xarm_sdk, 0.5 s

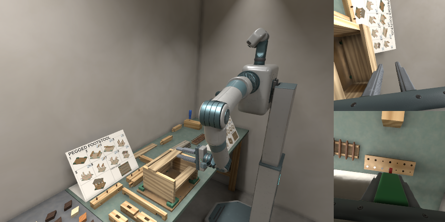R 459 -452 144, 1 0 -100, 0 -100 0, 42. L 306 507 261, 99 0 -11, 11 0 99, 34. Base. Camera -213 1335 823, 56 -77 -31, -80 -59 1
right.set_servo_cartesian([459.3, -452.2, 144.4, -179.8, -0.5, -0.1])
right.set_gripper_position(278)
left.set_servo_cartesian([305.6, 506.7, 260.7, 96.3, 0.0, 90.3])
left.set_gripper_position(229)
base.move(0.0, 0.0, 0.0)

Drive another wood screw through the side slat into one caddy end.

right.set_servo_cartesian([458.5, -450.9, 152.5, -179.9, -0.4, -0.2])
right.set_gripper_position(209)
left.set_servo_cartesian([306.1, 506.2, 260.9, 96.3, 0.0, 90.3])
base.move(-0.1, 0.1, 0.0)
